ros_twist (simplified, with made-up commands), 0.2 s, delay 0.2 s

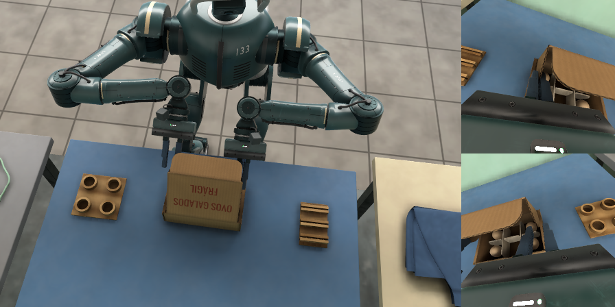R 452 -97 136, 84 -2 -55, -3 -100 -2, 20. L 482 100 119, 84 1 -54, 3 -100 3, 2. Base. Camera 959 85 1189, -47 -2 -88, -11 99 4

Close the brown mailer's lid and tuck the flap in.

right_twist: {linear: {x: 0.013, y: -0.044, z: 0.035}, angular: {x: -0.15, y: 0.28, z: 0.61}}
right_gripper: {position: 0.065}
left_twist: {linear: {x: 0.000, y: 0.000, z: 0.000}, angular: {x: 0.00, y: 0.00, z: 0.00}}
left_gripper: {position: 0.003}
cmd_vel: {linear: {x: 0.000, y: 0.000}, angular: {z: 0.00}}
